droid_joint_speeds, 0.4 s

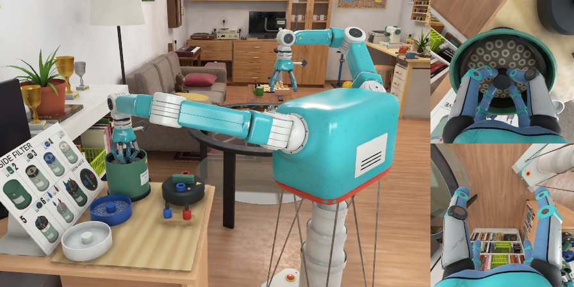R joints 127 66 -96 101 -55 90 147, 428 -208 320, 0 0 -100, 0 100 0, 126, tips 0 -73 123, 72 0 123, 0 72 123, -72 0 123. L joints 93 79 -98 66 -70 81 -131, 524 536 146, 0 1 -100, -70 -71 0, 24, tips 0 19 122, 19 0 122, 0 -19 123, -19 0 123. Torso joints 341. Base. Camera -588 1041 685, 71 -59 -38, -64 -77 0

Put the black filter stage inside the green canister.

[0.00, 0.00, 0.00, 0.00, 0.00, 0.00, 0.00, 0.00, 0.000, 0.000, 0.000, 0.000, 0.000, 0.000, 0.000, 0.000, 0.000, 0.000, 0.000, 0.000, -0.05, 0.00, 0.00, 0.01, 0.00, -0.05, 0.00, 0.92, 0.000, 0.000, 0.000, 0.000, 0.000, 0.000, 0.000, 0.000, 0.000, 0.000, 0.000, 0.000, 0.000, 0.000, 0.000, 0.000]
